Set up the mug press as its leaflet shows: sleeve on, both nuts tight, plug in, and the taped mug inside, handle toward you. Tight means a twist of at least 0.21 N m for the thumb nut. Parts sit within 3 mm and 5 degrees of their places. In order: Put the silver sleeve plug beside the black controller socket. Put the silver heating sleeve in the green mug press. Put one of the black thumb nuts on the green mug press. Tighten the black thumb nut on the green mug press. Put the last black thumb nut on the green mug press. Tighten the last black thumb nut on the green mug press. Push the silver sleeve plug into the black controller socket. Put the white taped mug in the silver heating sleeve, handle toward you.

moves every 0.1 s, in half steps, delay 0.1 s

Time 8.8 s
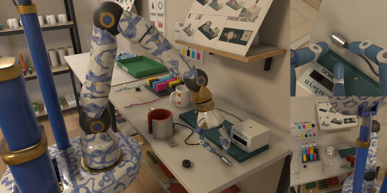C526 R553628405534592480463532587036t500474647i523513647m477513647e470520422

R505504493498500499500
R501500498
hold
hold
R502516501488504499500t500503500i497498500m503498500
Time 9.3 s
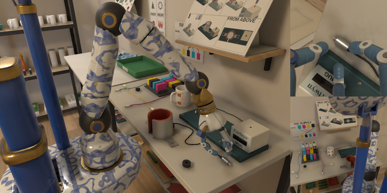C526 R554629404534592479463533587036t500474647i523513647m477513647e470520422

R505532503478506497500t500504499i495497498m505497498
R508536503478506497500t500513495i483490492m517490492
R507532497485504497500t500502499i497498499m503498499
R501526491t500509497i489494495m511494495
R497518491494500501500t500495503i507504504m493504504
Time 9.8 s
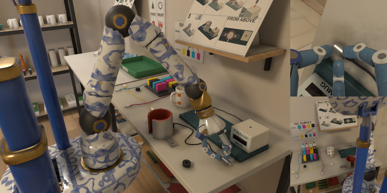C526 R556635403535587466467545583014t500483644i512507643m488507643e477523430

R495512494487500505500m493506504
R496510499474502509500m488509507
R497512501469502510500m487512508
R498512499470502511500m486513508
R498510499480502508500m485515509
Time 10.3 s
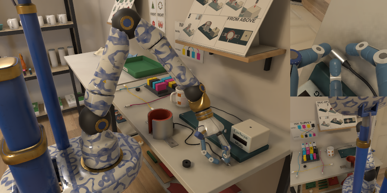C526 R554637402531582453465556575021t500478647i518510646m487501641e480526438

R499510497m485518509
Rm484521509
Rm484523509
R502512497m483525509
R504514498m483526509
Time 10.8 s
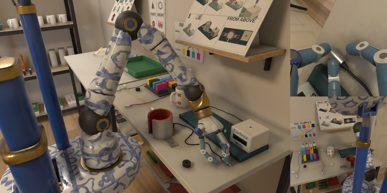C526 R554637402529579446465562570024t500478647i518511646m483500642e482528441

R507516497m482528509
R507518497m481530509
R501502498500500500500m480532510
Rm480534509
R498506499m481534507
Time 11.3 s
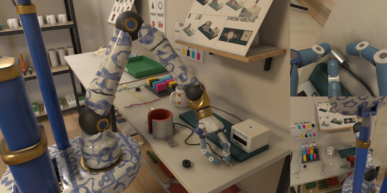C526 R555636403530578445466562570026t500478647i518511646m481502644e481528441

Rm497517501
Rm505504499
Rm508502498
R500506500t500505500i496498500m514493497
R498506499m513491497
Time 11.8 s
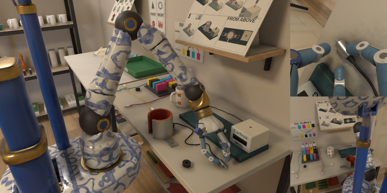C526 R555636403530578446466562570036t500478647i519511646m471519650e481528441

Rt500505500i496498500m509491497
Rt500505500i496498500m507492498
R500500500t500505500i496498500m506495499
Rt500505500i496497500
Rt500505500i500500499m500500499
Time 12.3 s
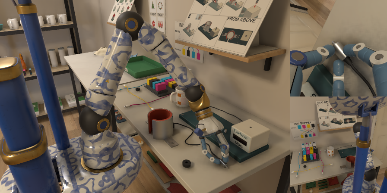C526 R554637402529578445465562570015t500486647i514508647m485508647e482529442

Rt500505500i500501499m500501499
Rt500505500
Rt500505500
Rt500502499i497499499m503499499
Rt500503497i493497497m507496497
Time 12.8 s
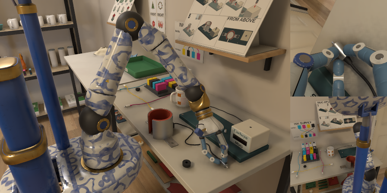C526 R554637402529578445465562570012t500492647i515508647m485509647e482528442

hold
Rt500503498
Ri495498498
hold
hold
Rt500494501i499501499m501501499
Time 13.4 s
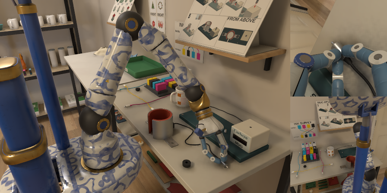C526 R554637402529578445465562570006t500496645i513506646m487506646e482528442

Rt500486502i504503501m496504501
Rt500483502i506505501m494505501
Ri507505501m494505501
Ri504503501m496504501
Ri502501500m498502500
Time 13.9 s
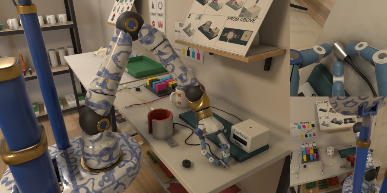C526 R554637402529578445465562570026t500479647i518510647m482510646e482529442

hold
hold
Rm500499500
hold
R500502500
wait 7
R499502497500504500500
R499506497501506503500
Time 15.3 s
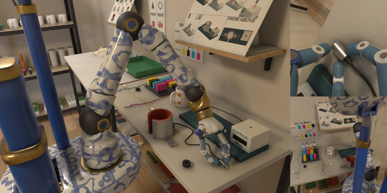C526 R554638402529578445465562570028t500478647i519511647m481511646e482529442

R501506496501506503500
R501506496499506502500
R501506496500506500500
R501508496500506500500
R500500500500500500500i501502501m500502501
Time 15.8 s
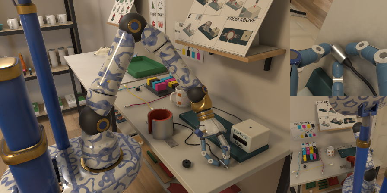C526 R554639402525579444468562572027t500478647i519509646m481509646e484530442

Ri501503502m500503501
R500498500500500500500i501504502m500504501
R500500500
Ri502503501
Ri502503501m499503501
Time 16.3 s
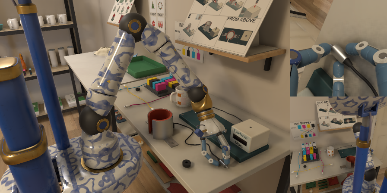C526 R554639402525579444469562572027t500478647i518510646m482510646e484530442

Rt500503500i498500501m502500501
R500502500500502500500t500505500i496499500m504498500
R500504500t500505500i495498500
Rt500505500i495498500m505498500
Rt500503500i500501500m500501500
Rt500503498i496499498m504499498
Rt500504498i494498497m506498497
Rt500505498i492497497m507497497
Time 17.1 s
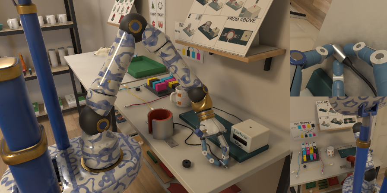C526 R554639402524579443469562573018t500483647i515508647m485508646e485530443

hold
hold
hold
hold
R500490500t500506497i490496495m510496496
R501476498t500507497i489495495
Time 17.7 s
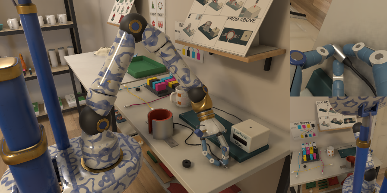C526 R554639402524579443469562572017t500484646i515507647m485508646e485530443

R501470498m511496495
R500472500t500503499i488496494m511496495
R500482500m512497495
hold
Rt500502499i488498495
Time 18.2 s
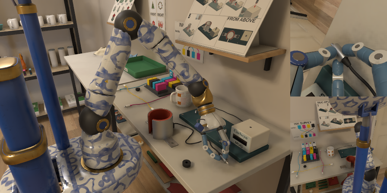C526 R554633401524579444469561573013t500488645i514506646m485507646e481527439

Rm511498495
R502498501503502499500
R508490506512506494500t500501499i488498495
R514478507522512486500m512499495
R522466510535520481500t500501500
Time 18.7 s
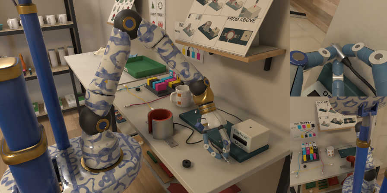C526 R556632402525581447473558577013t500488645i514507646m485507646e481527438

R530458513546526476500
R536454515553530476500
R536454515555532477500t500501500i487498494
R536454515557534481500t500499500
R537456516559536482500
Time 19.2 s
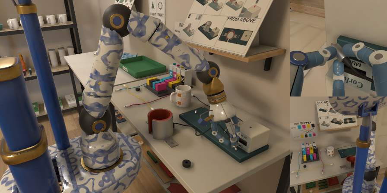C526 R565620408533593482509516598013t500488645i514507647m486508646e474522424

R537462516559534485500i487499494
R539466517561534489500
R541470519562534492500m512498495
R542476520562532495500
R544484521563530497500
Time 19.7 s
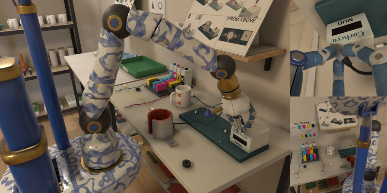C526 R574612414541590516535468588014t500488645i514507646m486508646e476522418

R543490518560528501500
R539496517552524502500
R531500514542518502500i486499494
R522510510526510501500e529516493
R513518506514504500500
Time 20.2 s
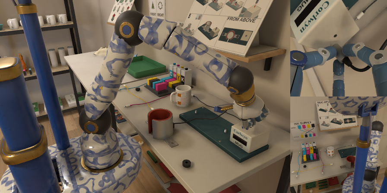C526 R584609419546577544552436557014t500488645i515507646m486508646e485526413

R507514505
hold
hold
hold
R496500502503500499500
R491500506507500497500
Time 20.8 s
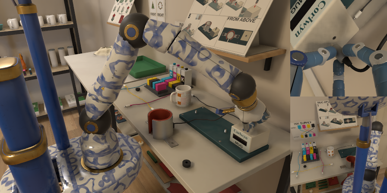C526 R585612420546575547553434554014t500488645i515507646m486508646e488528412

R489500509508500496500
R492500509507500497500
hold
R499500502
hold
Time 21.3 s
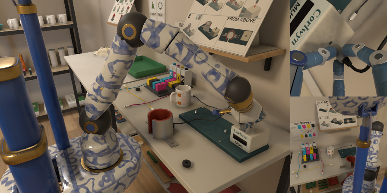C526 R583612422548572551551430550014t500488645i514507646m486508646e487527411

Rm512497494
hold
R500502500
R500504500
R500504500
R500504500
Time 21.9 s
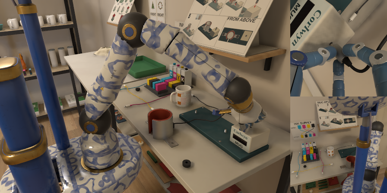C526 R583612422547572551551430550014t500488645i515507646m486508646e487527411

R500504500
R500504500
R498504499
R498504499t500504498i490495495m509495496
R500506500
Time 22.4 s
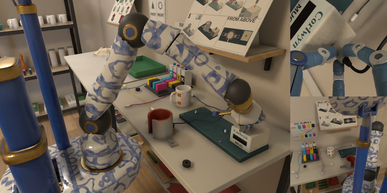C526 R583613422547572551551430550014t500488645i514507646m486508646e487528411

R500506500
R500504500i489497495
R500498500
Rt500501500
Rm510497496
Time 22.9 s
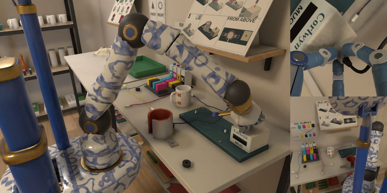C526 R583614422547572551551430550012t500490644i515505646m486507646e487528411

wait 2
Ri488498495
Ri494499498m505499498
R500498500t500500499i500499500m501500500
R500496500t500499500i501500500m499500500
R502494501t500498500i501501500m498501500
R500494500t500497500i501502499
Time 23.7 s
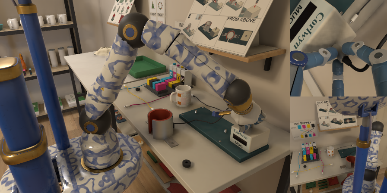C526 R583613422547572551551430550014t500489644i517505647m485507646e487528411

R500494500t500497501i502503500m497502500
Rt500496500i503503499
R500496500i503503500
Rt500498500
R498496499i500502500
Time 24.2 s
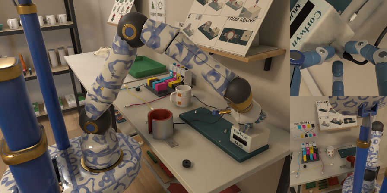C526 R583612422547572551551430550022t500485644i521508646m482509646e487527411

R498496499
hold
Ri499500499
hold
hold
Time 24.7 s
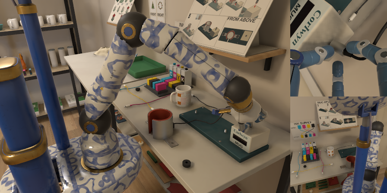C526 R583611422547572551551430550024t500484644i521509646m482509646e486527411

R496494495t500493501i502503500m496503500
R494488491t500492501i502505500m496504500
R491484489t500492502i502505501
R490484490
R489484492t500498501i500500501
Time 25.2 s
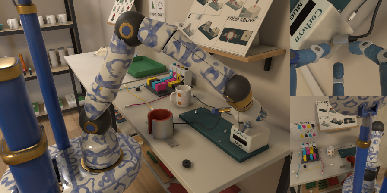C526 R582609420548572551551430550034t500476646i523513646m478512646e484526411

R489484492t500496500i502501500m497502500
R482488495497498501500t500490500i507503500m492505500
R476490500494496501500t500485500i512506500m487507500
R468494507490494500500t500483500i515508500m485509500
R460498511487494501500t500482500i516509500m484510500
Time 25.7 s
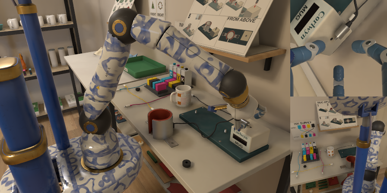C526 R577606419547573550551431552050t500466647i528516647m472516646e480524412

R453498516486492503500t500482500i517510500m483510500
R449498521485490504500t500482500i517510500m483510500
R448500522483488503500t500484500i515509500m485509500
R448500522483488503500
R450498523483488503500
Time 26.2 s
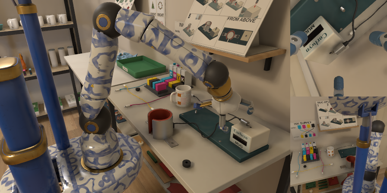C526 R563606424542580543546441566109t500437647i554531647m446531647e466519415

R450498526484488506500m498501500
R450500526484488506500
R449500528485488504500
R449500528485486504500
R449500528484486506500
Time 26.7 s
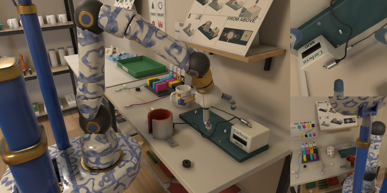C526 R551606429536586535541451577115t500434647i557533647m443533647e456517416

R452502527484486506500
R451500529484486506500
R451500529485486507500
R449502531487486505500
R452504530487486505500
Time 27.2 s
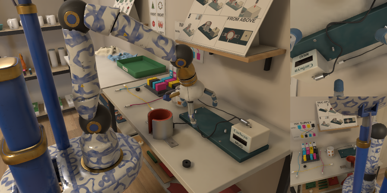C526 R537607436529592526532465588115t500434647i557533647m443533647e445517417

R452504530485486507500
R453504529487486508500
R451506529488486506500
R451506529488486506500
R451508529487486508500
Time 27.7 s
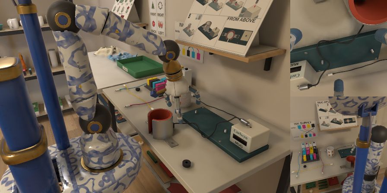C526 R524608443522596518522478595115t500434647i557533647m443533647e437517417

R452510530489486509500
R452512530490486508500
R455512527490488508500
R458514525493488507500
R467514523494490505500
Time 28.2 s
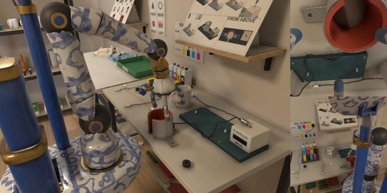C526 R511611450514599509511490599115t500434647i557533647m443533647e433518416

R470512518494490505500
R476510513497494505500
R484508509499496504500
hold
R499500502
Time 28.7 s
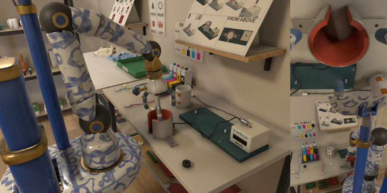C526 R504614454510599505505494600115t500434647i557533647m443533647e433518416

hold
hold
R508496498498498499500t500507500i496498500m505497500
R518494495494496498500t500513500i491495500m509494500
R526492494492494497500i491494500m510494500
R533490491492492497500i490494500m510494500
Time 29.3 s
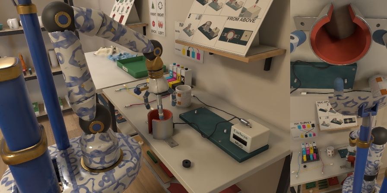C526 R506614454510599503502497600102t500443647i552530647m449530647e435518417

R540488489491490496500t500503500i490494500m510494500
R547488489489490495500t500503500i490494500m510494500
R551490487487488494500t500505500i490494500m510494500
R554490486487488494500t500507500i490494500m510494500
R554490486486488493500t500510500i489494500m510494500
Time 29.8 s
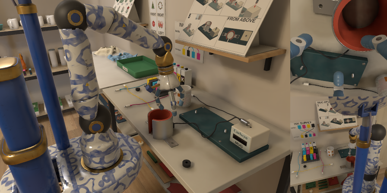C526 R518611451514599495493506600075t500450647i538522647m463521647e443517419

R554492486486488493500t500512500i489494500m511494500
R552494488485488494500t500512500i489494500m511494500
R552496488485488494500t500512500i495497500m505498500
R555496487485488494500t500512500i495497500m504497500
R554496486485486494500t500509497i488493495m511493495
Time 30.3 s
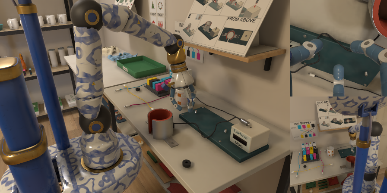C526 R532609447520597484482520596044t500467647i525514647m476514647e453517422

R554498486483486493500t500502500i498499500m502499500
R554498486483488493500t500503499i496498498m504498499
R555498487485488494500t500513496i487493494m512493494
R554498486485488494500t500500501i503502501m497502501
R555498484482488495500t500498501m495503502
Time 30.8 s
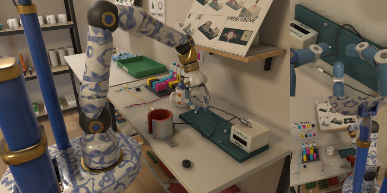C526 R547608443527593473472534590019t500480644i514508643m486508643e464519424

R554498486482488495500
R554500486483488496500t500498501
R554500486483488496500
R554498486483488496500
R554498486483488496500
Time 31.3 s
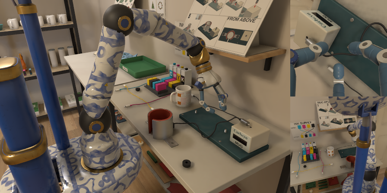C526 R563607439533586461464550579035t500474647i522513646m478513647e477523427

R551500487483490496500e538516505
R548500487483490496500
R541500490485492497500
R533500491488494499500
R525500493491494499500
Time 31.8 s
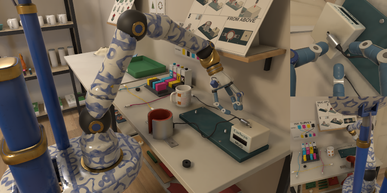C526 R574607436538580453459560569035t500474647i522513647m478513647e485527429

R518500495494496498500
R508498498497498498500
hold
hold
R500500500
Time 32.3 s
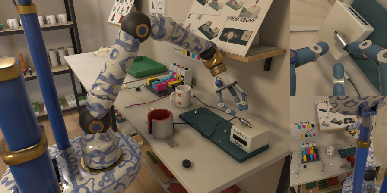C526 R578607435540578451458563566035t500474647i522513647m478513647e487528430

R501502498t500503500i498499500m502499500
R504512491t500504498i495497498m505497498
R508524481500502500500t500514495i483490492m517490492
R512530476t500501500i499499500m501499500
R512528479500502500500t500508497i490494495m510494495
R511524484t500494503i507504504m493504504
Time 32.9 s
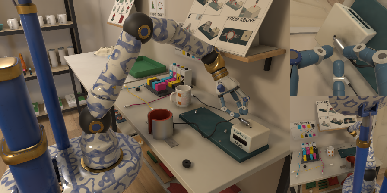C526 R579611432539578451459563566013t500484644i512507642m488507642e489529430

R509522487
R506514492
Rt500498501
hold
hold
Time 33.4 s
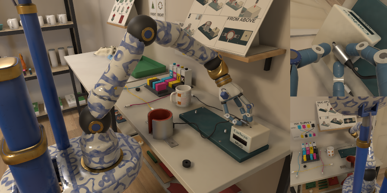C526 R582615429539578450459563566027t500478647i518510646m481511646e492531429

R500500500
R498504499
R498506499501500503500
R498506499
R499506497
R499508497499500502500i503503502
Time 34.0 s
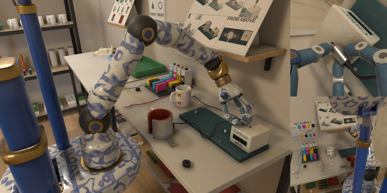C526 R581616429538578451458562566025t500478647i517509645m481509646e492531429

R500500500500500500500m500502501
R502498501500500500500i504505503m500503501
R501500498i504505503
Ri504505503m500502501
Ri505505502
hold
